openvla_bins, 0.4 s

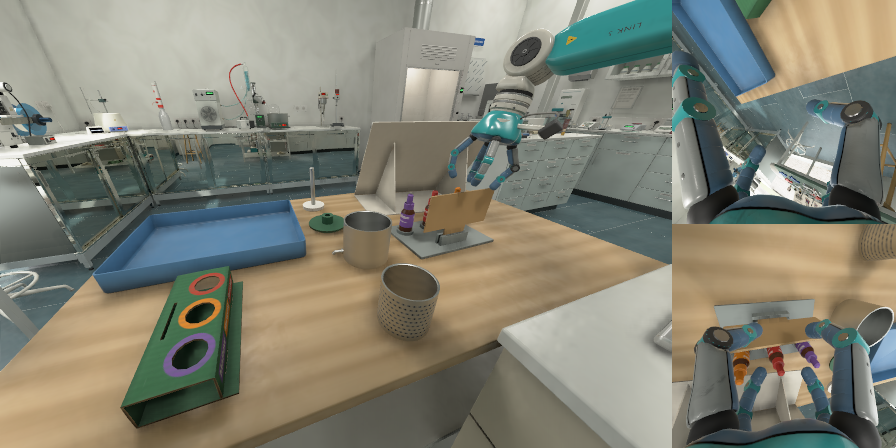R 291 -96 473, -25 89 38, -88 -37 30, 65, tips 0 -39 123, 39 0 123, 0 39 123, -39 0 123. L -392 33 153, -14 42 90, 51 81 -29, 66, tips 0 40 120, 96 0 109, 0 -40 120, -95 0 110. Base. Head -24 27. Camera 294, 0 -89 -45

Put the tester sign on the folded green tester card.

123 149 138 128 128 128 133 128 128 128 128 128 128 128 128 128 128 128 128 128 128 128 128 128 128 134 128 128 128 128 128 128 128 128 128 128 128 128 128 128 128 128 128
